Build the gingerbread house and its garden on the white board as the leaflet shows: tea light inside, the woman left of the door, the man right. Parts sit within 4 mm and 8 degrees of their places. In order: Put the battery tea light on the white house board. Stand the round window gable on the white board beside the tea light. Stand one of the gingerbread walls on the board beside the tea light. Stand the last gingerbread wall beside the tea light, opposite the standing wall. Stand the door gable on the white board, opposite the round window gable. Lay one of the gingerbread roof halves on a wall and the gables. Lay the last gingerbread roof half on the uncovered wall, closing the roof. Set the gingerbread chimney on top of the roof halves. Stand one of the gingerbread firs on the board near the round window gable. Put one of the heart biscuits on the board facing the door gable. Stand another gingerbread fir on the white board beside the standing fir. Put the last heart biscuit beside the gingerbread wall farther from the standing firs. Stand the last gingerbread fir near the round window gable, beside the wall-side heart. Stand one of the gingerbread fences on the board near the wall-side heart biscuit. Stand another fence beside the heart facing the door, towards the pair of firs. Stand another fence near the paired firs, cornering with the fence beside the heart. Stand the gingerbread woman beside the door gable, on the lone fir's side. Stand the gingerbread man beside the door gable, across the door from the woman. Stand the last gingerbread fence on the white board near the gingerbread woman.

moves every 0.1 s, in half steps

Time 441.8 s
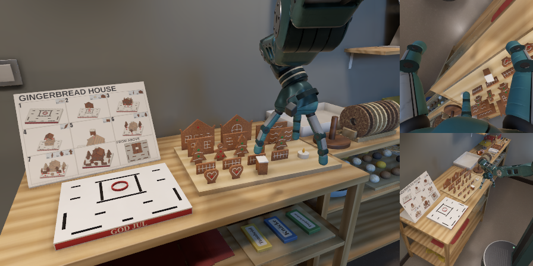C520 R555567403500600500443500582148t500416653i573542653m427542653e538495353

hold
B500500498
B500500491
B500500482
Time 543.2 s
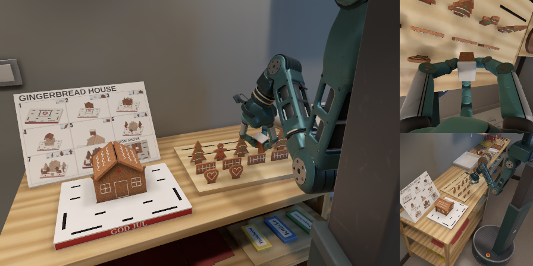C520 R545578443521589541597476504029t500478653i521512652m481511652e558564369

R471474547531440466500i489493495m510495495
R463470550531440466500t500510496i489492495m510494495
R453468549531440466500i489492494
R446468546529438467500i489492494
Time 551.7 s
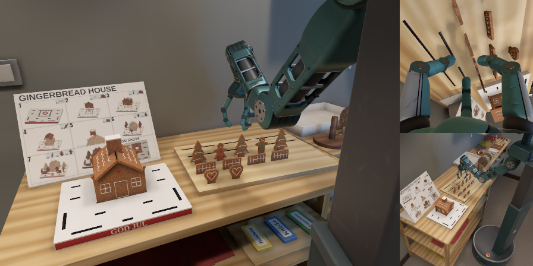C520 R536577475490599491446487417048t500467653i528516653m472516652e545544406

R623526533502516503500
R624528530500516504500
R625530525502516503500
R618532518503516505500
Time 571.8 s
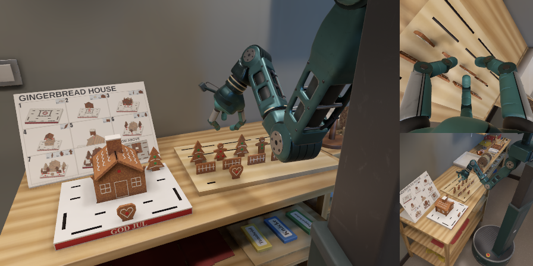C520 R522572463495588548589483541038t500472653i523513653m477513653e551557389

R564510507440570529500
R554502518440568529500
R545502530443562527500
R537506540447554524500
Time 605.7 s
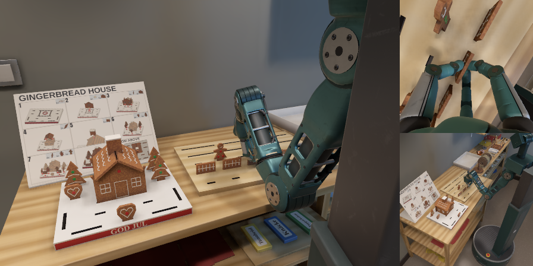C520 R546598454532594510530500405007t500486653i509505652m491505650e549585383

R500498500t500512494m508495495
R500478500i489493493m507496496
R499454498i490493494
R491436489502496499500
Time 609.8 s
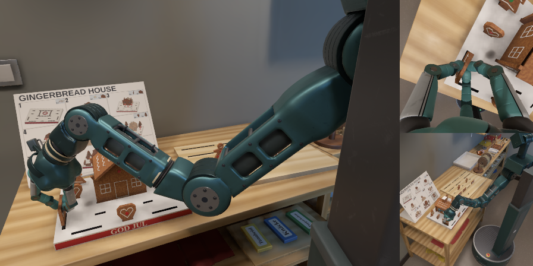C520 R418591385481594529593507537005t500486652i508504651m492505650e503569363

R497508502496500498500i494490495m501492498
R497508502i494490495m501492498
R498510501i494490495m501492498
R500512500i494490495m501492498
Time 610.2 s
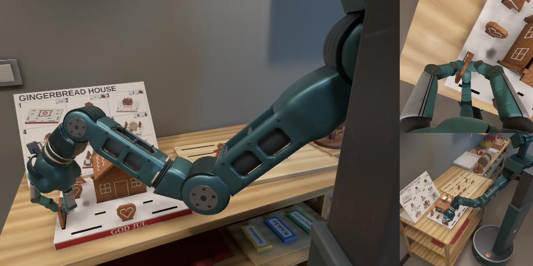C520 R417594385482594528593507537005t500486652i508504651m492505650e502568363

R502512499i494490495m501492498
R502510499i494490495m501492498
R500510500i494490495m501492498
R500510500i494490495m501492498
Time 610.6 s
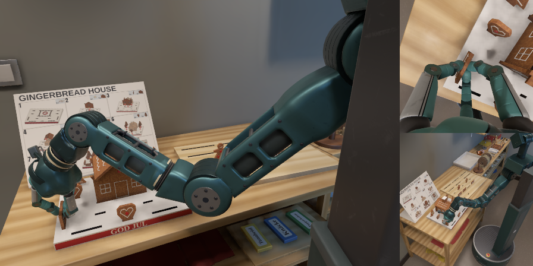C520 R417596385482594528593507537005t500486652i508504651m492505650e503569363

R501510502i494490495m501492498
R500506500i494490495m501492498
R500502500i494490495m501492498
Ri494490495m501492498
Ri494490495m501492497
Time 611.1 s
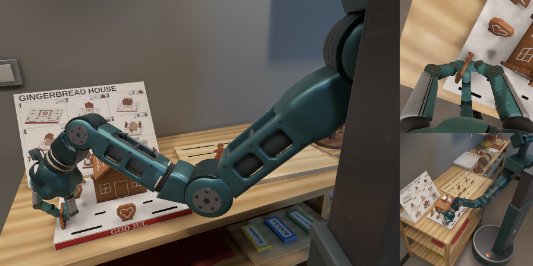C520 R417597385482594528593507537005t500486652i508504651m492505650e504569363

Rt500511494i495493496m502495498
Rt500504498i498497499m500498500
R500498500t500499500i501500500m499500500
Rt500499500i501501500m499501500
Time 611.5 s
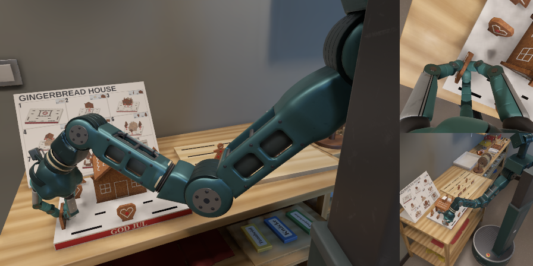C520 R417597385482594528593507537007t500485653i508505652m491505650e504569363

Rt500499500i502501500m498501500
Rt500499499i502501500m497502500
Rt500498499i503502500m496502500
Rt500498499
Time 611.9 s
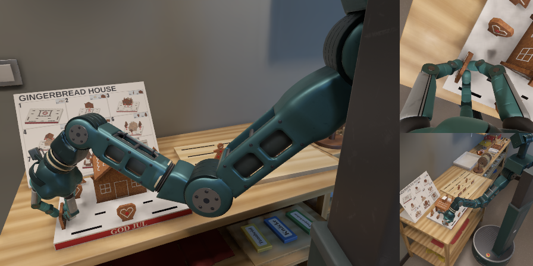C520 R417597385482594528593507537012t500482652i510506652m489507650e504569363

R500496500t500499500i503502500m499501501
R500486500i504502500m498501501e500484500
R500472500i504502501m498501502e500470500
R502460499m498501501e500460500
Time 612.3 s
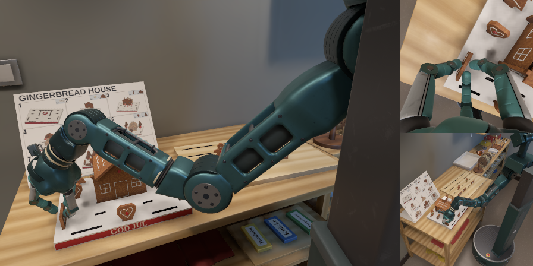C520 R417594385482594528593507537017t500481652i514508652m486508651e504566363

R502452499m498501501e498456501
R500448500e496452500
R500450500e497454502
R501456502e498456501
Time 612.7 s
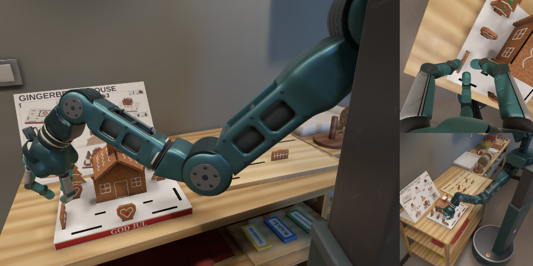C520 R417583385482594528593507537019t500481652i515509652m485509652e503556363

R501456502e498456501
R500456500e498456501
R500458500e500458500
R500458500e500458500
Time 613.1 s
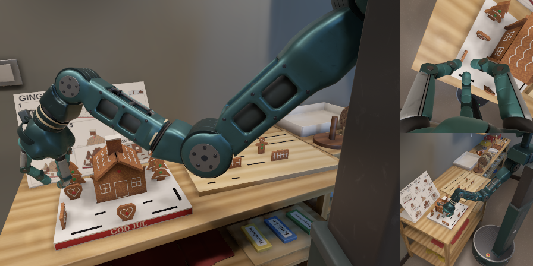C520 R417574385482594528593507537019t500481652i515509652m485509652e503547363

R500460500e500458500
R500458500e500458500
R502460499e500458500
R502466499e502458499
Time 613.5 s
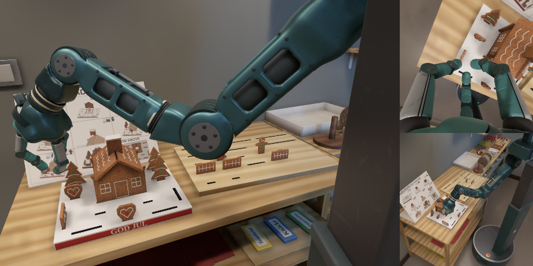C520 R417565385482594528593507537019t500481652i515509652m485509652e503538363

R500478500e502468499
hold
hold
hold
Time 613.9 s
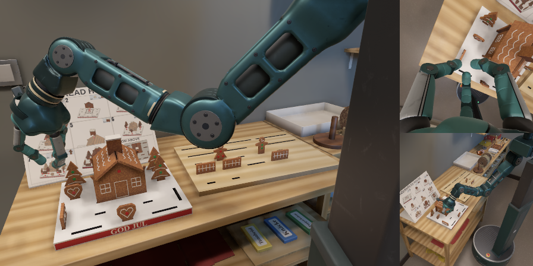C520 R417562385482594528593507537019t500481652i515509652m485509652e504534363

hold
hold
R515484512499502498500t500496500i504502500m496502500
R533472526498504497500t500493500i507504500m493504500
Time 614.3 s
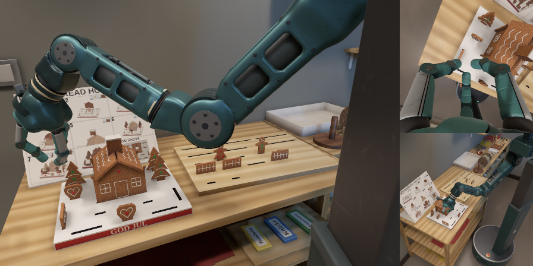C520 R419560387483595527593506536023t500479652i517510652m483510652e504534364

R562482549497508495500
R586502564497512495500
R602518568494514494500
R610526561494512494500
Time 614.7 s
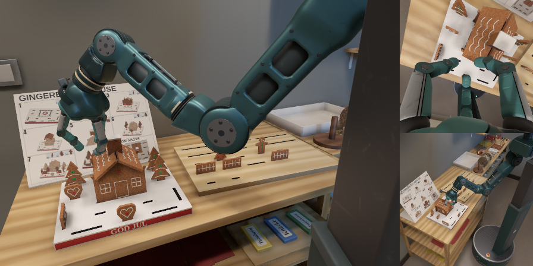C520 R438561400488596525596504528034t500475652i522513652m478513652e512540369

R613530554495512492500
R613530547495514492500
R615528543496514493500
R618528541494514494500
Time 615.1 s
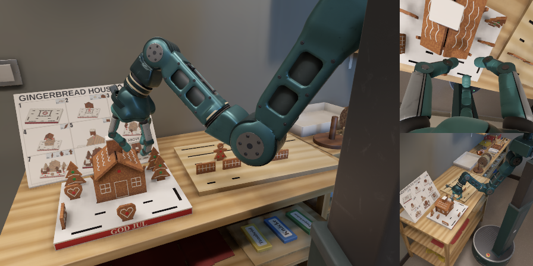C520 R463567410495597522598501519035t500474652i522513652m478513652e527548371

R619530538493514493500
R617532539491516494500
R614534541491518494500
R609536549490520495500
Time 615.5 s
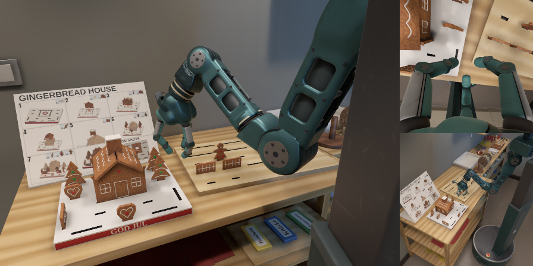C520 R488574419501599516600498507035t500474652i522513652m478513652e541552370

R602540560488520496500
R597540571487520499500
R592540581488520500500
R588538586489522502500
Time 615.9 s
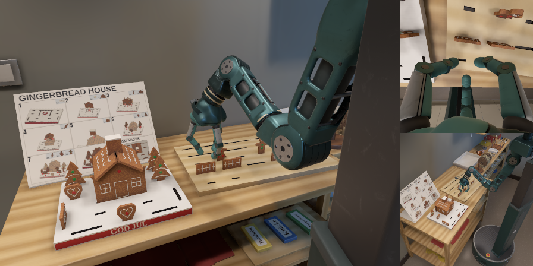C520 R508583435502600506600498492035t500474652i522513652m478513652e549553374

R587536585490522504500
R582536576492520503500
R561532556495514503500
R538526530497508502500
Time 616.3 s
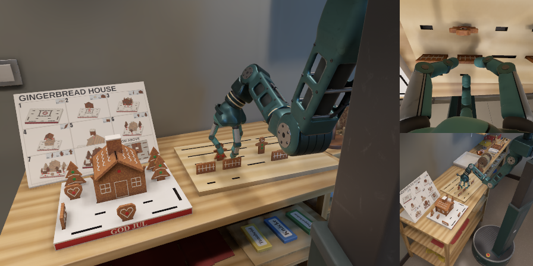C520 R523590449500600500598500479035t500474652i522513652m478513652e553550383

R516516511500504500500
hold
hold
hold
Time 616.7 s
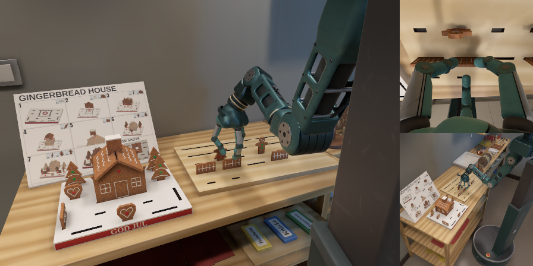C520 R524592450500600500598500478035t500474652i522513652m478513652e554550384

R500512500t500502500i498499500m502499500
R500524500t500504500i496498500m504498500
R500528500t500504500i496498500
R500524500t500504500i496497500m504498500
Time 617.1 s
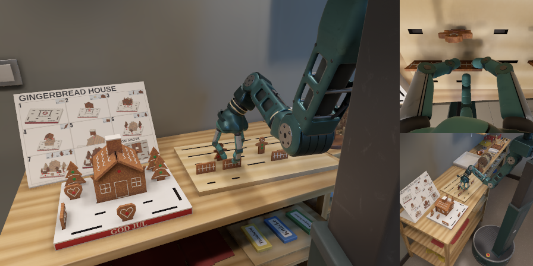C520 R524596450500600500598500478027t500478652i519511652m481511652e554550383

R499516498t500504500i496497500m504498500
Rt500504500i496497500m504498500
R500500500t500504500i495497500m504498500
Rt500504500i495497500m504498500
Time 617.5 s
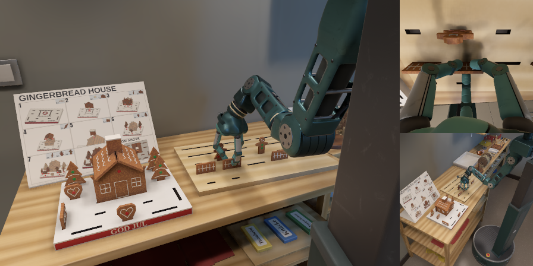C520 R524598450500600500598500478016t500483652i514508653m485509652e554551382

Rt500504500i495497500m504498500
Rt500504500i495497500m504498500
Rt500504500i495497499m501500500
Rt500505500i500500499
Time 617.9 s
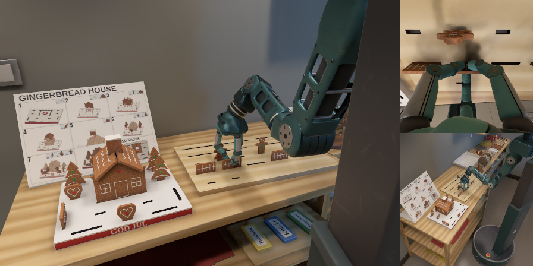C520 R524598450500600500598500478009t500488653i510506653m486508653e554551382

Rt500505500
Rt500505500
Rt500506499
Rt500503498i497498499m505497498
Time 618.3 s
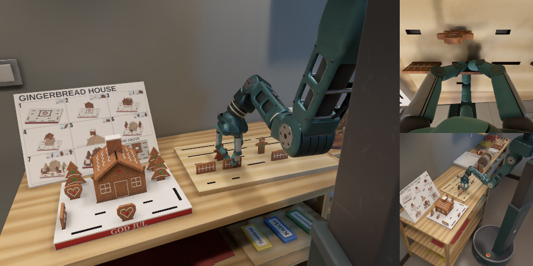C520 R524598450500600500598500478008t500492653i511506652m486508653e554551382

Rt500506496i491495496m510494495
Rt500509494i487492493m515491492
Rt500510494m515491491
Ri489494493
hold
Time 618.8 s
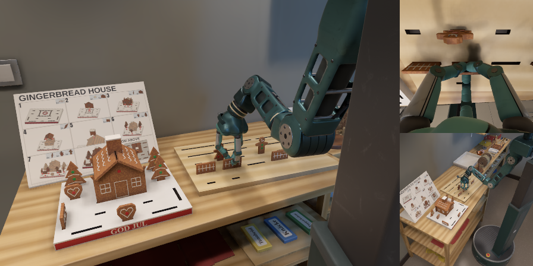C520 R524598450500600500598500478003t500493652i507504651m487507653e554551382

hold
R500474500
R499452498
R497454488
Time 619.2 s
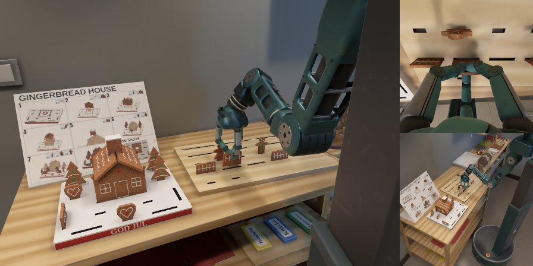C520 R524591450500600500598500478003t500493652i507504651m487507652e554550383

R491472470
R476486437496498498500
R459492410495496496500
R440496398495496496500
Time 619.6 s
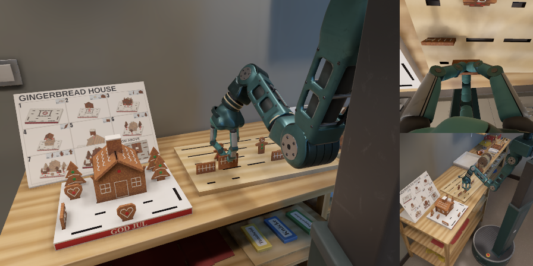C520 R518588435502600498598498480003t500493652i507504651m487507652e553553375

R422498400495498496500
R414498403495498496500
R413496404494496499500
R413496401496496500500
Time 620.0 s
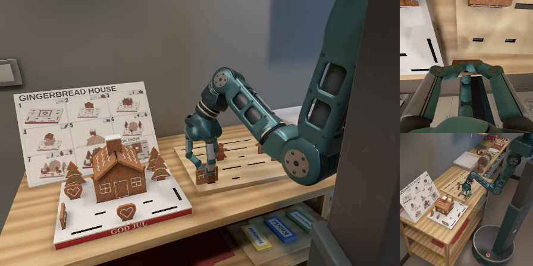C520 R500588413505600496598495482003t500493652i507504651m487507652e551555365

R414494403497496502500
R409494416497496502500
R408496433495496503500
R420502461
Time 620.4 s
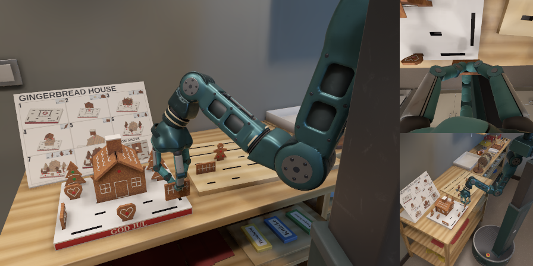C520 R481587396504600493599495485003t500493652i507504651m487507652e547555362

R442510483498498504500
R468516494
R490518499
R500514500
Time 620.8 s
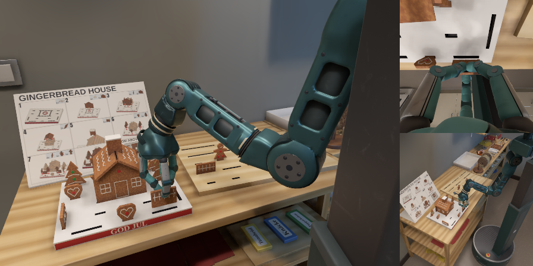C520 R475590395503600493599496486003t500493652i507504651m487507652e543554362

R500510500
hold
hold
hold
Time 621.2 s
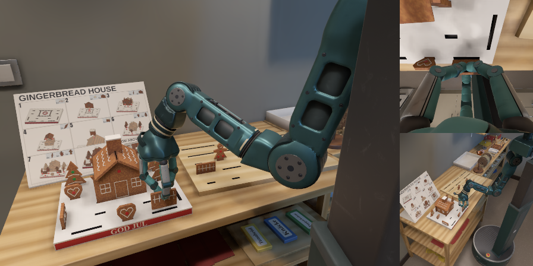C520 R475591395503600493599496486003t500493652i507504651m487507652e544554362

hold
R502502499502500499500
R500506500502502499500
R500510500502502499500
R500512500
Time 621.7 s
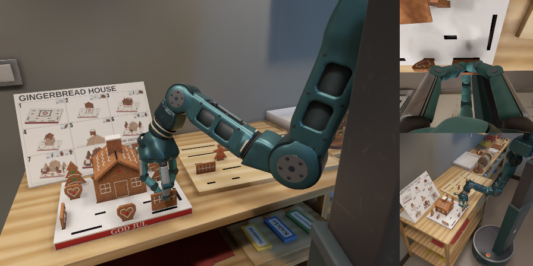C520 R475592395503600494599496485003t500493652i507504651m487507652e544554362

R500512500
R500510500
R500510500
R500512500
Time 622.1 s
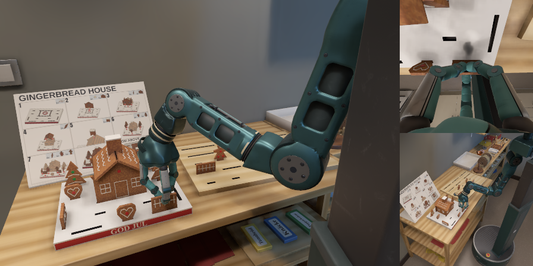C520 R475595395503600494599496485003t500493652i507504651m487507652e544555361

R500512500
R500510500
R500508500
hold
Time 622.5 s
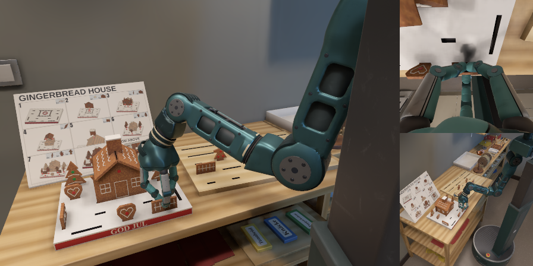C520 R475597394503600494599496485003t500493652i507504651m487507652e545555361

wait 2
R500498500t500505498i495497497m508496496
Rt500501500i499500500m501500500
R500498500t500499500i501500500m499500500
Rt500498500i501501500m499501500
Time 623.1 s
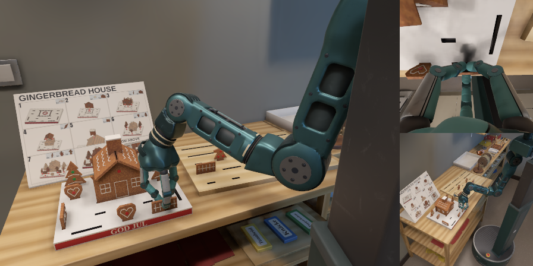C520 R475597394503600494599496485007t500492652i508504651m485509653e545555361

Rt500498499i502501499m499501499
Rt500497499i503501499m498501499
Rt500492500i506504501m496502499
Rt500495501i503502502m499500500
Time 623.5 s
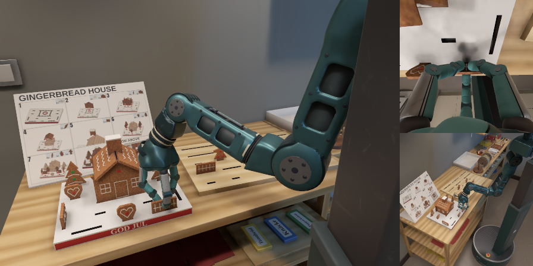C520 R475597394503600494599496485015t500486652i512507651m482510652e545555361

R500486500t500492501i507504502m495503500
R501466502t500490500i509505501m493504500
R517460520500508500500t500491500m495503500
R542466547500518500500i506503500m498501500
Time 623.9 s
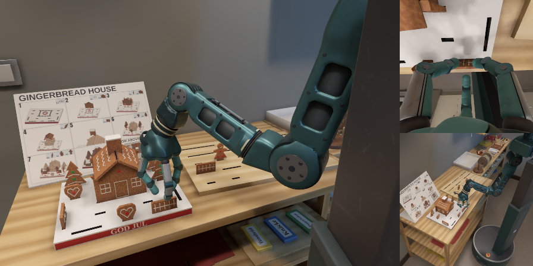C520 R477590398503600494598496481033t500475652i520512652m477513652e544555362

R566478567502526499500
R582488576502532499500m501499500
R590492578502534499500
R593492576502536499500
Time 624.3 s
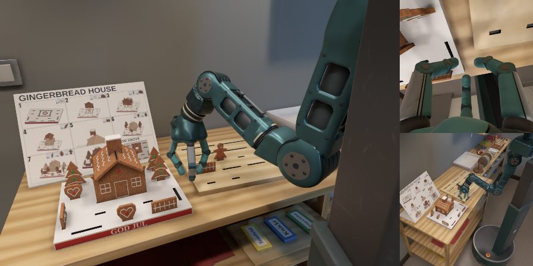C520 R495587414501600494591497458034t500475652i522513652m478513652e549555364

R596494572503536498500
R597494571504536500500
R599494570504536500500
R598494573503536498500
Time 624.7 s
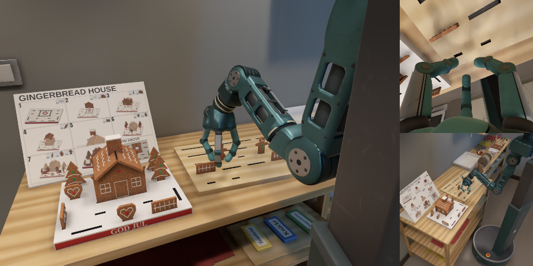C520 R515586429499600496576498435034t500475652i522513652m478513652e554555365

R597494574503536498500
R596496572503534498500
R599496570503534498500
R601494569503532498500
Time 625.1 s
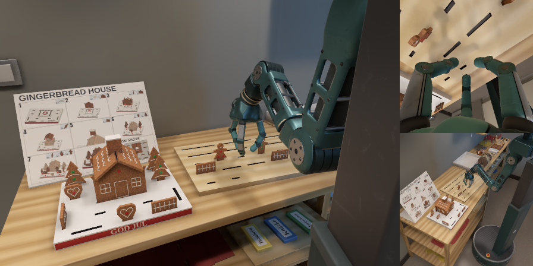C520 R536585445499600498557499418034t500475652i522513652m478513652e556554371

R602496563502530499500
R604496559501530497500
R604504552502530496500
R604514545503528498500
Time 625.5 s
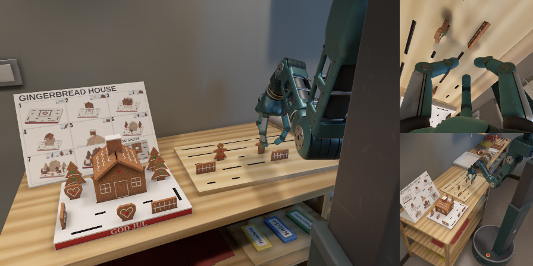C520 R558586458499600499538499407034t500475652i522513652m478513652e561552380

R581528531503520498500
R550538516501512497500
R522530505501506497500
R506514501
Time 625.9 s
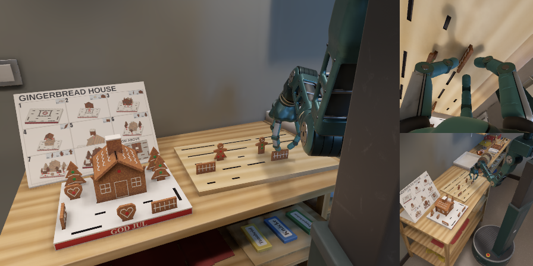C520 R568592461500600499530499404034t500475652i522513652m478513652e565551382

hold
hold
R497510499t500501500
R497522499502500499500t500504500i496498500m504498500
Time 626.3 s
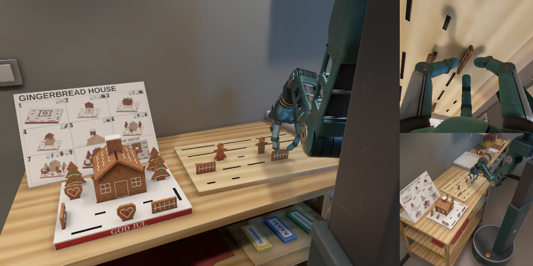C520 R568593461500600500530500404034t500475652i522513652m478513652e564551381

R499528498
R500526500t500504500i496498500m504498500
R500516500t500504500i496498500m504498500
Rt500504500i496498500m504498500
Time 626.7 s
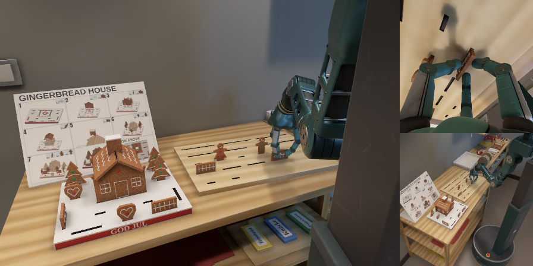C520 R568598461501600500530500404023t500481652i517510652m483510652e564552380

Rt500504500i496498500m504498500
Rt500504500i496498500m504498500
Rt500504500i496498500m504498500
Rt500504500i496498500m504498500
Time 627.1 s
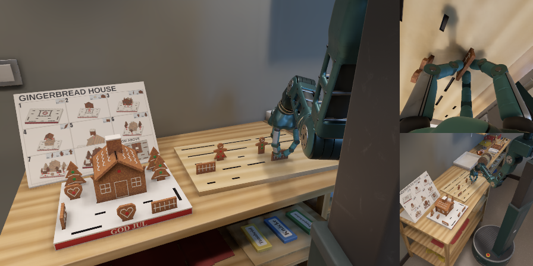C520 R568598461501600500530500404013t500485652i513507653m487507653e564552380

Rt500505500i496497500m504497500
Rt500499500i495497500m501500500
Ri495497499
hold
Rt500508497i495497497m507496497
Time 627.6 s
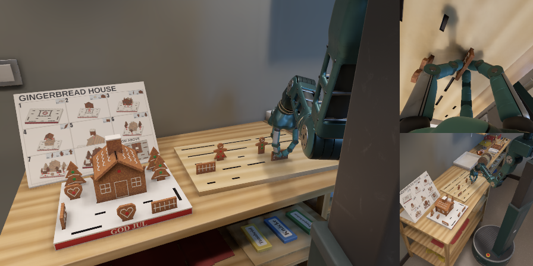C520 R568598461501600500530500404010t500484653i509505653m488507653e564552380

Rt500513495i491495494m512493494
R500496500t500515494i488493492m514492492
R500476500i488493492m511493493
R496454498500498500500t500513494i489493493
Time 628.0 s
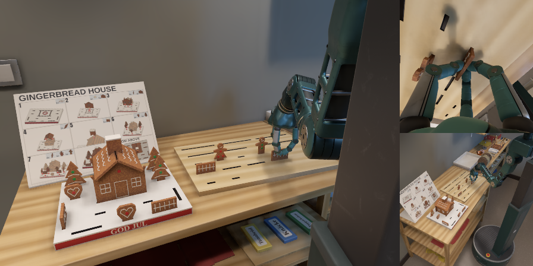C520 R568596461501600500530500404005t500486653i508504652m492504651e564552380

R475456490498488501500i488493492m511493493
R447470477498476501500
R417486458498462501500
R395494443497452502500
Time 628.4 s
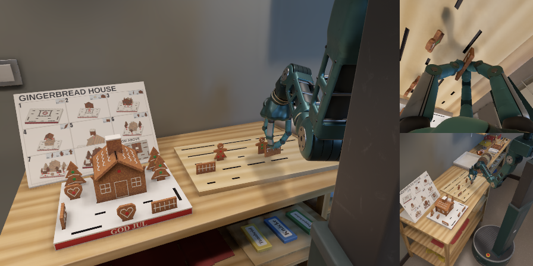C520 R557589456500600500545500411004t500486653i507504651m493504651e562552378

R389498433497446502500
R388498429497442502500
R393498428497438502500
R397498431499436503500
